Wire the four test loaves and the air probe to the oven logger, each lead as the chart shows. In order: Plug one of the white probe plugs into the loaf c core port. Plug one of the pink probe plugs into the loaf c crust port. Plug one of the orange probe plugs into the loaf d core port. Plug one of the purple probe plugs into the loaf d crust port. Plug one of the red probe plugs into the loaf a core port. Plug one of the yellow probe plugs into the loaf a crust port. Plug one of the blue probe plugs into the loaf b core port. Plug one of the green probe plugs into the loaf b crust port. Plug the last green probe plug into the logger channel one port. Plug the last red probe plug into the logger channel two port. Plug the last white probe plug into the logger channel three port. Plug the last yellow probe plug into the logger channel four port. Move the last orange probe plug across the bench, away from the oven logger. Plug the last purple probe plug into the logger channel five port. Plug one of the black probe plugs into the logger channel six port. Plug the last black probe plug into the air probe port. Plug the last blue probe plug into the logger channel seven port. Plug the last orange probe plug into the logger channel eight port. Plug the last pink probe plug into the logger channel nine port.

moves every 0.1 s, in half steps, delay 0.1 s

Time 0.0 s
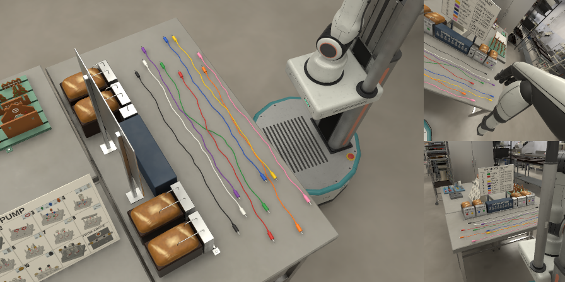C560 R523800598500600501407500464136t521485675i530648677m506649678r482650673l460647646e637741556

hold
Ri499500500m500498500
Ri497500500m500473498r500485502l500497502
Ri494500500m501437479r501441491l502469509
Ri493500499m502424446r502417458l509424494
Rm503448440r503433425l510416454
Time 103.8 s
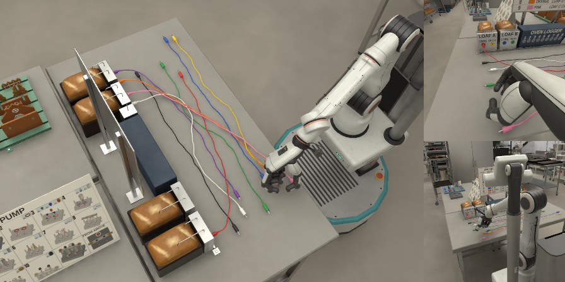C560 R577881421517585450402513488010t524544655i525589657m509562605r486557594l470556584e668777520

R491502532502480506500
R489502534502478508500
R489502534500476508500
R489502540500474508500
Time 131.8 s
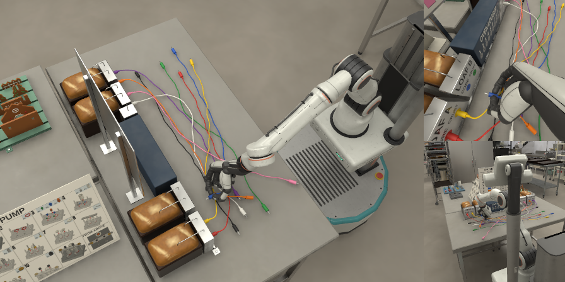C560 R513883414473577442454543578000t524552655i526578656m509564589r485561579l469560572e628791488

hold
Rl501500500
hold
R500498504
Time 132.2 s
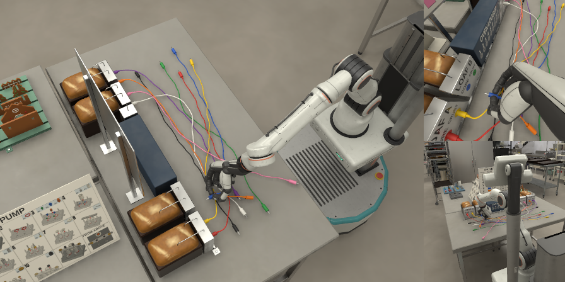C560 R513883414473577441454543578000t525552655i526578656m509564589r485561579l468560572e628791488

hold
hold
R498496500500500498500
R482496492504502492500
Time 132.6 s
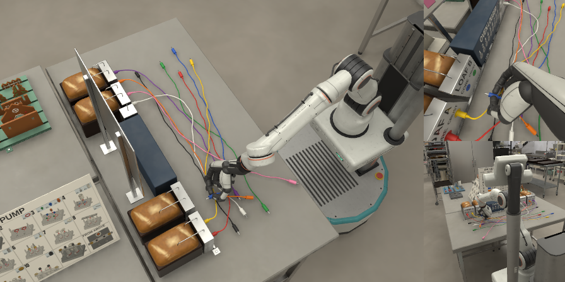C560 R512883414474577442455543578000t525552655i526578656m509564589r485561579l468560572e627791488

R464498485508500486500
R456500479508500486500t501509496i501492495
R460498481506500488500t501510496i501490495
R470496485t501512495i502489494
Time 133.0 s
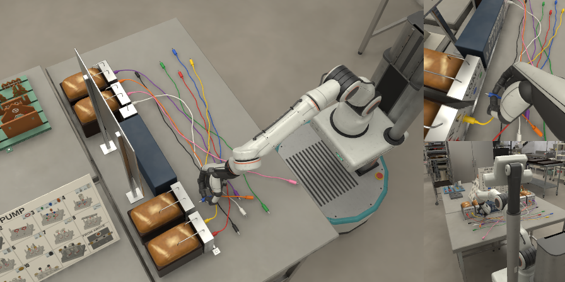C560 R504883410481582446459543581000t525552655i526578656m509564589r485561579l468560572e616802481

R478498488t502513494i503487493
R486498492t502514493i503486492
R488496494
R490496496t501509496i501491495
